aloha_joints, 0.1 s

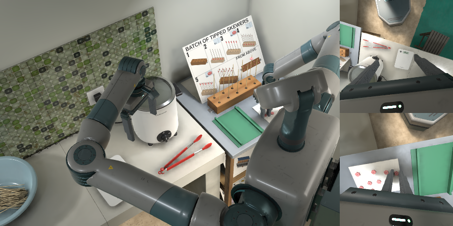R joints 8 88 -55 101 75 -44 62, 328 -625 20, 0 0 -100, 69 73 0, 20. L joints 97 11 -84 92 -82 97 -98, 577 -38 411, 0 0 -100, 0 100 0, 128. Torso joints 813. Base. Camera -92 690 1518, 41 -54 -74, -85 -53 -8
[1.700, 0.195, -1.470, 1.606, -1.440, 1.691, -1.716, 1.00, 0.145, 1.529, -0.967, 1.759, 1.314, -0.773, 1.080, 0.15, 0.813, 0.000, 0.000, 0.000]

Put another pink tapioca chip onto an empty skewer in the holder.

[1.700, 0.195, -1.470, 1.606, -1.440, 1.691, -1.716, 1.00, 0.145, 1.530, -0.967, 1.759, 1.318, -0.773, 1.077, 0.12, 0.813, 0.000, 0.000, 0.000]
